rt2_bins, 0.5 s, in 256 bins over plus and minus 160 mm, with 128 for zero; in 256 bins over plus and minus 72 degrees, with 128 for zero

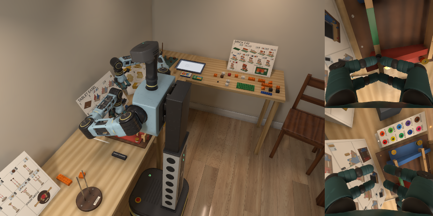R 392 -272 232, -6 -16 -98, -94 35 0, 17, tips 19 -17 109, 19 16 109, -19 16 109, -19 -16 109. L 329 -64 119, 1 -1 -100, -98 18 -1, 4, tips 19 9 109, 19 -11 110, -19 -6 107, -19 5 107. Base. Camera -354 967 1212, 26 -73 -64, -94 -35 1

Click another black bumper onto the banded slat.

0 128 128 128 128 128 128 216 128 128 128 128 128 128 128 128 128 128 128 128 128 127 124 128 128 128 255 128 128 128 128 128 128 128 128 128 128 128 128 128 128 128
